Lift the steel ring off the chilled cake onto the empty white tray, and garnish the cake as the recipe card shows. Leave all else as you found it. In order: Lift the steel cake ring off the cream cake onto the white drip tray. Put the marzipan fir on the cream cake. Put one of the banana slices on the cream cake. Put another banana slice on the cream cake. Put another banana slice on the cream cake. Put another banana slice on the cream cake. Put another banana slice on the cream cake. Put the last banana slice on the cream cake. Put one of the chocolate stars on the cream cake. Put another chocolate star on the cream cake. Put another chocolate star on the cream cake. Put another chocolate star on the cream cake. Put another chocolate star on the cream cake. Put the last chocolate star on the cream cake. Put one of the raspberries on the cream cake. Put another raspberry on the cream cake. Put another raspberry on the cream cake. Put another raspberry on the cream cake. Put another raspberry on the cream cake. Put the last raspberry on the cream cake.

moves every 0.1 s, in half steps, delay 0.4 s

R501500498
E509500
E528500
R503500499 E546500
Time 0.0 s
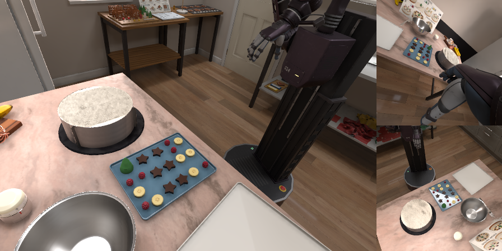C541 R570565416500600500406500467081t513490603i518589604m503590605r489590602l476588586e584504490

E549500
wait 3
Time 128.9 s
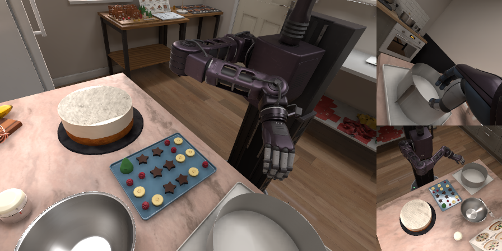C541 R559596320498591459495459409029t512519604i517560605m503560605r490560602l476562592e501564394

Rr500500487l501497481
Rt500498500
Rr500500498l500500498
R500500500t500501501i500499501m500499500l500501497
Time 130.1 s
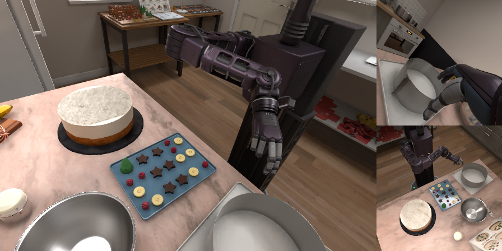C541 R550593327497593464488463408065t513500606i520578605m505577605r492533556l482533550e497553401

R403480554518522495500t500505500i500499500m500499500r500501500l500499500
R403482551517522497500t501516499i499493500m500493499r500500499l500500499
R410486558517522497500t500501500i500502500m500502500r500500501l500500501
R426490573515522496500t499497500i500503500e498480588
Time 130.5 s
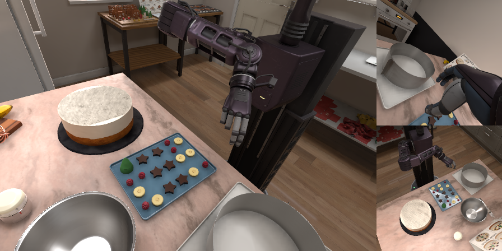C541 R534587341496597475473475407052t513505604i520570605m505570605r492533556l482533550e490543419

R438492587515520496500t499494500e507472596
R446494596514518497500e510482599
R463496573511514497500
R482498536
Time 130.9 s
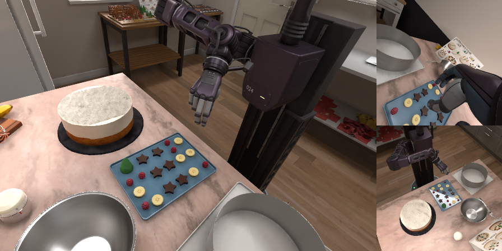C541 R514584353496599487458486410036t513516604i519564605m505565605r492534555l482533550e486542436

hold
hold
hold
R471524478
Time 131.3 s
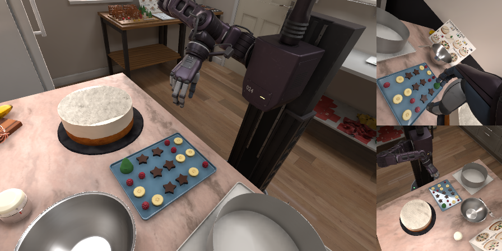C541 R503583371498600496447495415046t512510604i520569605m505568605r492534556l482533551e487539454

R440548456
R420564442
R418564440
R421562443e488538455
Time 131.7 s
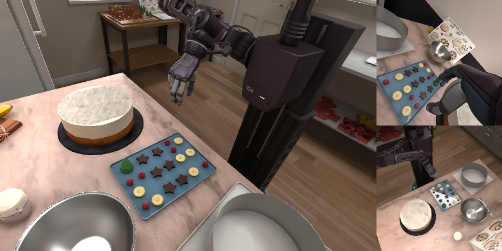C541 R502583371498600497447496416046t512510604i520569605m505568605r492534556l482533551e487539455

R421562443500502503500
R421562443
R421562443
R419564443
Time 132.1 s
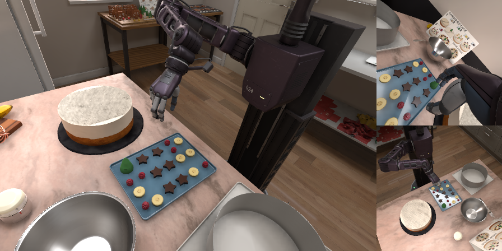C541 R488593362499600497447497415046t512510604i520569605m505568605r492534556l482533551e484547449

R426558447
R453538465
R481514485
R500500497
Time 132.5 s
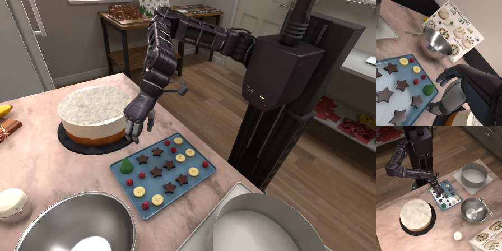C541 R472606350498600498446497416046t512510604i520569605m505568605r492534556l482533551e482555439

hold
hold
R508518494e501500493
R513536490
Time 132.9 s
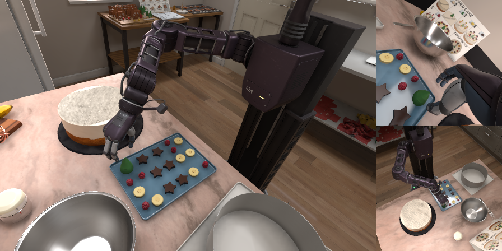C541 R462614343498600498446497416046t512510604i520569605m505568605r492534556l482533551e482561431

R511544491
R507544496
R504542499
R504538499
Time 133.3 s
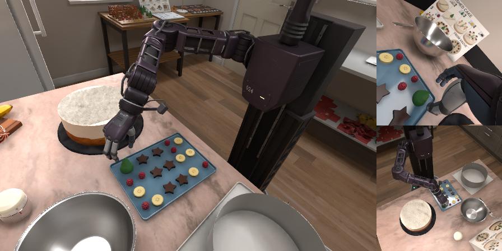C541 R462615343498600497446496416046t512510604i520569605m505568605r492534556l482533551e483561431

R503528500
R503518500t500506500i500495500m500496500
hold
R503502500i500495500m500496500
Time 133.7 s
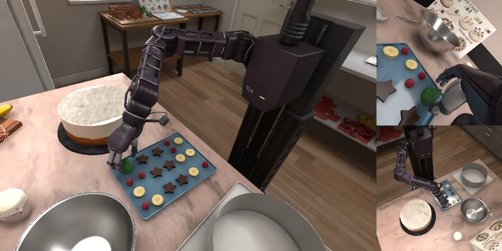C541 R464624342498600497446496416046t512510604i520569605m505568605r492534556l482533551e483566429

Rt500504500i500495500m500496500
Rt500504500i500495500m500496500
Rt500504500i500495500m500496500
Rt500504500i500495500m500496500
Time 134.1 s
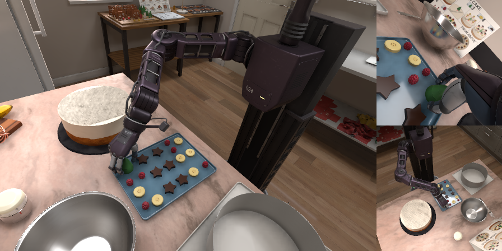C541 R464628342498600497446496416039t513514604i520565605m505565605r492534556l482533551e483569429

Rt500499500i500497500m500496500
Rt500502500i500499500m501500500r500500499l500500499
Rt501507498i500498499m500499499r500500498l500500498
Rr500500497l501500498
